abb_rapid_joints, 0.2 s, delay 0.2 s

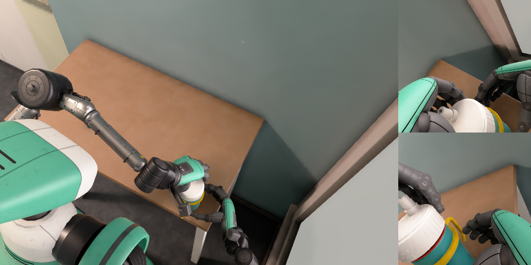R joints -46 46 57 129 134 -55 4, 363 -286 893, -1 93 -36, 100 1 0, 77, tips 15 1 125, 21 93 126, 4 93 125, -12 94 122, -28 95 107. L joints 140 -13 -90 93 86 -76 86, 359 -254 970, 0 0 -100, -91 41 0, 67, tips 15 -7 124, 21 -88 125, 4 -89 125, -13 -84 122, -28 -85 109. Torso joints 140. Base. Camera 39 -400 1856, 47 20 -86, 48 -88 5
T_ROB_R: MoveAbsJ [-45.8,46.1,56.7,129.2,134.1,-54.6,3.9], vmax, fine, tool0;
T_ROB_R: g_MoveTo 77.4;
T_ROB_R: Set_thumb [15.2,0.8,124.9];
T_ROB_R: Set_index [21.0,93.5,125.6];
T_ROB_R: Set_middle [4.0,92.8,125.5];
T_ROB_R: Set_ring [-12.4,94.1,121.7];
T_ROB_R: Set_little [-27.6,95.1,106.9];
T_ROB_L: MoveAbsJ [139.7,-12.8,-90.5,92.6,85.6,-75.6,86.1], vmax, fine, tool0;
T_ROB_L: g_MoveTo 66.7;
T_ROB_L: Set_thumb [14.6,-7.1,124.5];
T_ROB_L: Set_index [20.8,-88.5,125.5];
T_ROB_L: Set_middle [3.6,-89.0,125.2];
T_ROB_L: Set_ring [-12.6,-83.9,121.6];
T_ROB_L: Set_little [-27.7,-85.0,109.1];
Set_torso [139.5];
Set_base [0.0,0.0,0.0];

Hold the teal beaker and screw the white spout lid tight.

T_ROB_R: MoveAbsJ [-47.4,45.3,54.8,133.7,131.6,-49.5,5.2], vmax, fine, tool0;
T_ROB_R: Set_thumb [15.4,0.4,124.9];
T_ROB_R: Set_index [21.0,92.5,125.6];
T_ROB_R: Set_middle [4.1,91.4,125.5];
T_ROB_R: Set_ring [-12.4,93.0,121.7];
T_ROB_R: Set_little [-27.5,90.7,108.2];
T_ROB_L: MoveAbsJ [138.8,-13.2,-91.7,93.4,84.4,-74.7,87.4], vmax, fine, tool0;
T_ROB_L: g_MoveTo 52.0;
T_ROB_L: Set_thumb [16.6,-40.9,119.5];
T_ROB_L: Set_index [20.0,-68.6,124.5];
T_ROB_L: Set_middle [4.7,-75.0,123.2];
T_ROB_L: Set_ring [-12.5,-78.9,121.6];
T_ROB_L: Set_little [-27.7,-85.3,109.1];
Set_base [-0.1,0.1,0.0];
